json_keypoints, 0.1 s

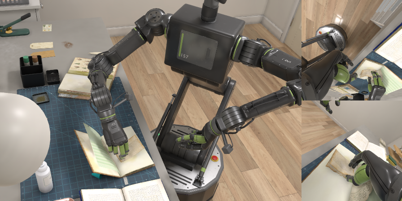R 550 -88 33, -2 9 -100, 55 83 6, 27, tips 15 23 124, 21 65 126, 4 66 125, -10 40 66, -21 39 59. L 473 115 123, 31 -88 -35, 34 -24 91, 14, tips 15 -27 124, 15 -67 125, 7 -43 74, -10 -40 66, -22 -39 59. Camera 1280 329 1024, -69 -30 -65, -46 89 8
{"right": {"points": [552.7, -99.2, 152.1, 537.0, -108.0, 31.1, 563.3, -68.7, 34.1], "thumb": [14.6, 23.0, 124.1], "index": [20.9, 64.5, 125.5], "middle": [3.8, 66.2, 125.5], "ring": [-9.6, 40.4, 65.6], "little": [-21.0, 39.1, 59.5]}, "left": {"points": [435.9, 221.4, 165.2, 479.2, 111.4, 138.7, 467.7, 119.4, 108.1], "thumb": [14.9, -26.7, 124.3], "index": [15.1, -67.4, 125.4], "middle": [6.6, -43.4, 74.0], "ring": [-10.0, -40.0, 66.3], "little": [-21.6, -39.5, 59.4]}}

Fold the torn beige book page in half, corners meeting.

{"right": {"points": [555.4, -95.2, 149.2, 537.5, -106.9, 28.7, 564.2, -67.0, 30.4], "thumb": [15.2, 23.1, 124.7], "middle": [4.3, 66.5, 125.5], "little": [-20.8, 39.0, 59.5]}, "left": {"points": [436.0, 221.2, 164.9, 479.3, 111.2, 138.4, 467.9, 119.1, 108.0], "thumb": [15.1, -26.0, 124.4], "index": [15.1, -67.0, 125.3], "middle": [6.6, -43.4, 73.6], "little": [-21.5, -39.5, 59.5]}}
